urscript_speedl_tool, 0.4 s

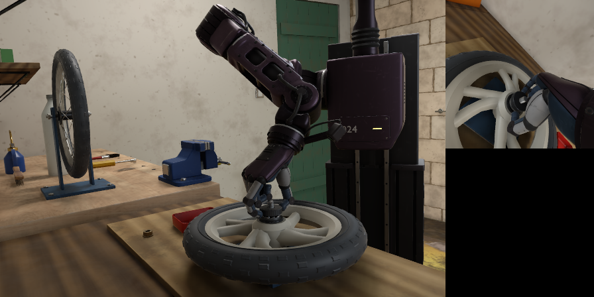R 67 187 571, 0 100 1, -82 1 -57, 25, tips 13 13 91, 13 64 92, 5 37 55, -8 36 48, -18 34 44. Base. Camera 278, -1 12 99, 100 6 0

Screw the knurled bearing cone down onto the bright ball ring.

speedl(in_tool([0.003, 0.001, -0.001, -0.02, -0.01, -1.87]), a=5)
rq_move(174)
set_thumb([0.000, 0.000, 0.000])
set_index([0.000, 0.000, 0.000])
set_middle([0.000, -0.002, 0.007])
set_ring([0.000, 0.001, 0.002])
set_little([0.002, -0.003, 0.003])
set_base([0.000, 0.000, 0.000])
